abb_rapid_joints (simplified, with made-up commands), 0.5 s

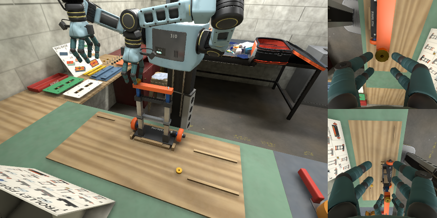R joints 120 43 -96 94 113 -103 -141, 464 -188 440, -2 0 -100, -97 -22 1, 40, tips 18 -28 131, 19 28 131, -19 28 131, -19 -28 131. L joints 126 18 -107 102 -58 75 91, 398 -11 365, 2 -8 -100, 97 26 0, 35, tips 18 25 131, 19 -26 131, -19 -26 131, -19 26 131. Torso joints 809. Base. Camera 876 408 652, -71 -39 -58, -50 86 3
T_ROB_R: MoveAbsJ [119.5,43.4,-95.8,94.0,113.2,-103.3,-140.8], v10, fine, tool0;
T_ROB_R: g_MoveTo 40.4;
T_ROB_R: Set_thumb [18.4,-28.2,131.5];
T_ROB_R: Set_index [18.6,28.5,130.7];
T_ROB_R: Set_middle [-18.6,28.3,131.3];
T_ROB_R: Set_ring [-18.6,-27.9,131.1];
T_ROB_L: MoveAbsJ [125.6,17.8,-107.3,102.1,-57.6,74.6,91.1], v10, fine, tool0;
T_ROB_L: g_MoveTo 35.4;
T_ROB_L: Set_thumb [18.2,25.4,130.8];
T_ROB_L: Set_index [18.6,-26.2,131.2];
T_ROB_L: Set_middle [-18.6,-25.7,130.9];
T_ROB_L: Set_ring [-18.6,25.5,131.3];
Set_torso [809.5];
Set_base [0.0,0.0,0.0];

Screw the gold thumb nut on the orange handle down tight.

T_ROB_R: MoveAbsJ [119.5,43.3,-95.8,93.9,113.2,-103.3,-140.8], v10, fine, tool0;
T_ROB_R: g_MoveTo 40.2;
T_ROB_R: Set_thumb [18.4,-28.1,131.5];
T_ROB_R: Set_index [18.6,28.2,130.7];
T_ROB_R: Set_middle [-18.6,28.8,131.3];
T_ROB_R: Set_ring [-18.6,-28.4,131.0];
T_ROB_L: MoveAbsJ [132.1,15.6,-113.9,102.4,-54.5,70.1,125.9], v60, fine, tool0;
T_ROB_L: g_MoveTo 34.9;
T_ROB_L: Set_index [18.6,-25.8,131.2];
T_ROB_L: Set_middle [-18.6,-24.8,130.5];
T_ROB_L: Set_ring [-18.6,24.8,130.5];
Set_base [0.1,0.0,0.0];
